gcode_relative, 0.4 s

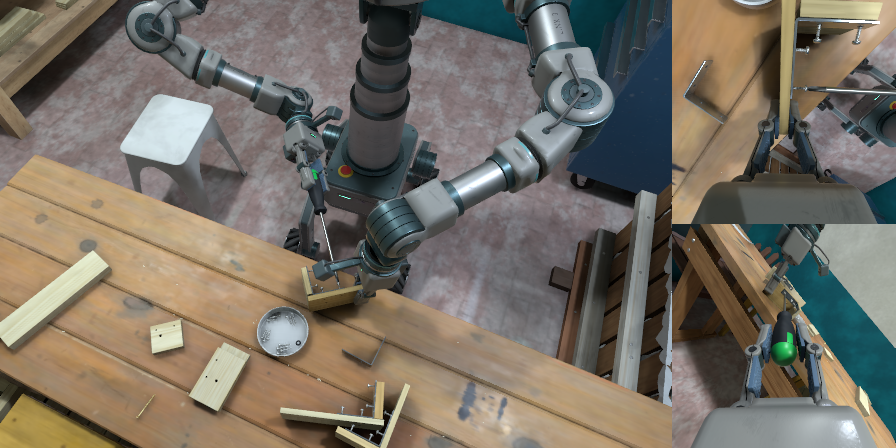R 447 -18 800, 84 54 0, 36 -55 75, 30. L 627 137 777, 9 -14 -99, -84 -54 0, 8. Base. Camera 962 191 1574, -49 -15 -86, -33 94 2

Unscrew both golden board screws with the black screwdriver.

T1 G91 G1 X-0.7 Y0.9 Z-1.5 A-43.3 B-24.7 C9.9 S0.0
T2 G91 G1 X0.0 Y0.0 Z0.0 A0.0 B0.0 C0.0 S0.0
